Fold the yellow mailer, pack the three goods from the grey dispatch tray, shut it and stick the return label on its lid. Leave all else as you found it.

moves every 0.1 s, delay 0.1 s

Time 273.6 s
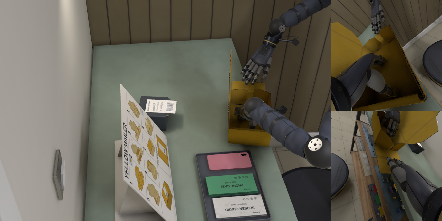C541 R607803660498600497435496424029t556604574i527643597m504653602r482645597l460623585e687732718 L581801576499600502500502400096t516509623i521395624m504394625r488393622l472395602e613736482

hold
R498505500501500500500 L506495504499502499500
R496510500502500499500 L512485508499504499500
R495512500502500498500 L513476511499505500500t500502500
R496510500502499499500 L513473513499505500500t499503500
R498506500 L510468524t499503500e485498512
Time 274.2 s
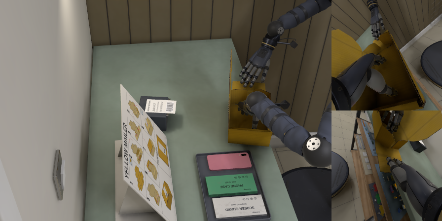C541 R605807660500600499435499424029t556604574i527643597m504653601r482645597l460623585e685735716 L585794580500600501495501400096t516510623i521395624m504393626r488393622l472395602e610735483

R500503500m500499502 L508465536t500502500e478503523
Rm500499502 L506473546t500501500
Rm500498503 L506485551
L506497551
L506507546
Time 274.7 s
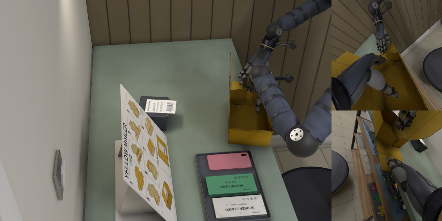C541 R605808660499600499436499423031t556604574i527643597m504656599r482645597l460623585e685736716 L589781599500600501493501400096t515512623i521395624m504393626r488393622l472395602e601739497

Rm500497503 L505519531
L502527517
Rm500496504 L501533506
Rm500495505 L501533500
L499522490
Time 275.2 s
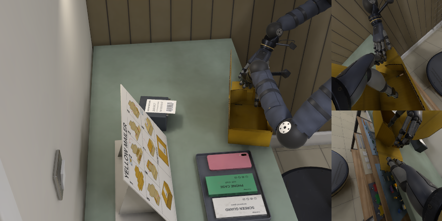C541 R604808660499600499436499423030t556604574i527643597m504655600r482645597l460623585e685736716 L591792613501600501493501400096t515512623i521395624m504393626r488393622l472395602e600746511

Rm500496505 L497509481
L496501476
Rm500495506 L497501475i500501501
Rm500495506 L497501476
Rm500495506 L497502478i501500500
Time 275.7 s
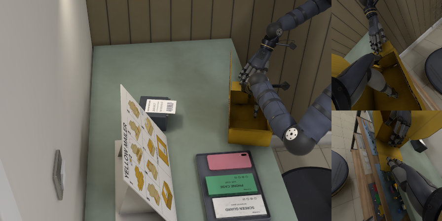C541 R604808660499600499436498423030t556604574i527643597m504654600r482645597l460623585e685736716 L590797604500600501493501400096t515512623i521394624m504393626r488393622l472395602e604746503

R501502501501500498500m500495506 L498509485500500500500
R504501499501501499500 L499515492l500501501
R520499492499505501500m500494506 L499512497
R538496484497510503500e535489502 L499505499m500501500
R547494479496512504500m502496505e545489498 Li500501500
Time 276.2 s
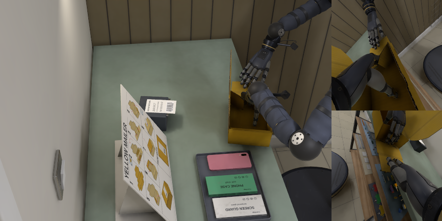C541 R607807658498600498434497425029t556604574i527643597m503653603r482645597l460623585e688734716 L589801598500600502493502400096t515512623i522394624m504393625r488393622l472396602e606744497

R547495475495512504500m501500501e549495490 Li499501500
R544501472496512504500m500503497 Li499502500
R540507470497513504500m500504495 Li499502501
R535512472498513504500 Li500503501
R528517475498513503500 Li500505502
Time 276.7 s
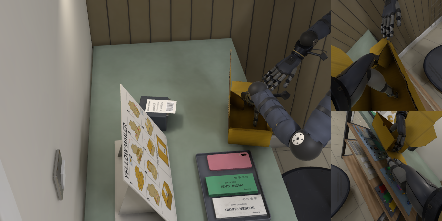C541 R631807645489599492419486443029t556604574i527643597m504652604r482645597l460623585e715734707 L589801598500600502493502400096t515512623i521396624m504393625r488393622l472396602e606744497

R514525479499511502500 Li500505502m499502501
R499528483500508500500 Li500505501
R485519491501504500500
R475507498
R471501503
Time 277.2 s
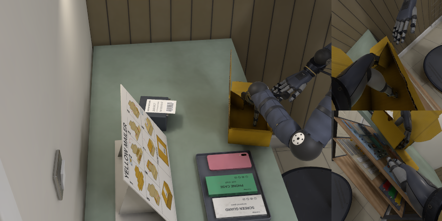C541 R634818635484598493411482458029t556604574i527643597m505653602r482645597l460623585e728747684 L589801598500600502493502400096t515512623i520402626m504393625r488393622l472396602e606744497

R472498503 Lm499503501
R481487503500498499500r500501499 Li501501501
R490475502499496500500r500500499 Li501502501l500499500
R492472504499491500500r500499500
R488474507500486500500m499502498 Li500503501
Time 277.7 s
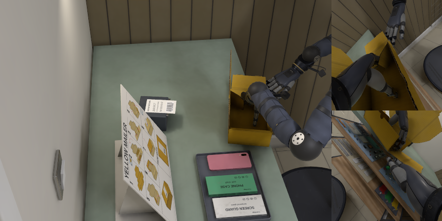C541 R624811636485598492413483454029t556604574i527643597m505652603r482645597l460623585e717748693 L589801598500600503493503400096t515513623i521403626m504393625r488393622l472395602e606744497

R483477506500483500500 Lt500499500m500503501
R481478503499482501500 Li500501500
R482481498499483500500m500499500 Li500499499
R484485497499485500500i500504496 Li500498499l499498499
R485493510499486500500i501504495 Li500497499
